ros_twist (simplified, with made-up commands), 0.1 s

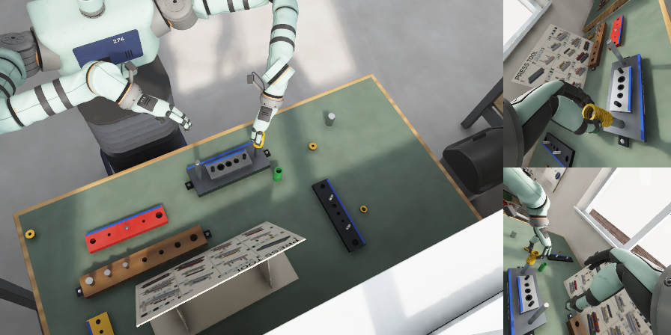R 454 74 316, 18 32 -93, 74 58 34, 69, tips 12 -2 104, 20 80 106, 6 81 105. L 490 306 147, 0 1 -100, -71 70 0, 25, tips 12 -19 105, 20 -56 105, 5 -56 105. Base. Camera 1042 -39 1229, -38 23 -89, 44 90 4

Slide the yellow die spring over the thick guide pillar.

right_twist: {linear: {x: 0.000, y: 0.000, z: 0.000}, angular: {x: 0.00, y: 0.00, z: 0.00}}
right_gripper: {position: 0.070}
right_thumb: {thumb_x: 0.000, thumb_y: 0.000, thumb_z: 0.000}
right_index: {index_x: 0.000, index_y: 0.000, index_z: 0.000}
right_middle: {middle_x: 0.000, middle_y: 0.000, middle_z: 0.000}
left_twist: {linear: {x: -0.002, y: 0.003, z: -0.123}, angular: {x: 0.00, y: 0.00, z: 0.00}}
left_gripper: {position: 0.010}
left_thumb: {thumb_x: 0.000, thumb_y: 0.000, thumb_z: 0.000}
left_index: {index_x: 0.000, index_y: 0.000, index_z: 0.000}
left_middle: {middle_x: 0.000, middle_y: 0.000, middle_z: 0.000}
cmd_vel: {linear: {x: 0.000, y: 0.000}, angular: {z: 0.00}}
